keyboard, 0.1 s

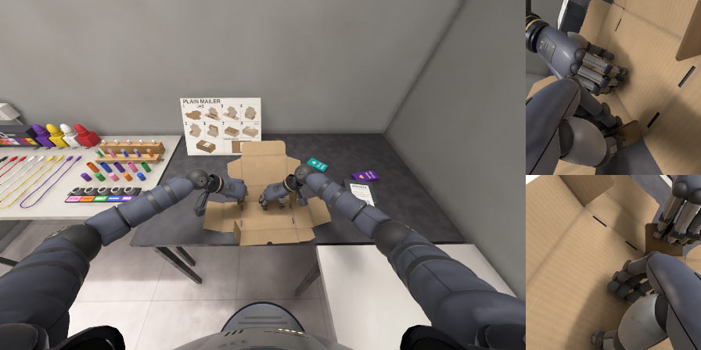R 45 655 406, 0 100 1, -100 0 -2, 51, tips 16 13 125, 21 79 126, 4 79 125, -12 79 122, -27 82 109. L -100 613 428, 6 91 41, -99 2 10, 0, tips 14 -38 124, 22 -50 126, 3 -49 124, -12 -48 122, -27 -49 110. Base. Head 0 48. Camera 672, 0 74 67, 100 0 0

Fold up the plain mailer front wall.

R> x15 L> f2 s5 i3
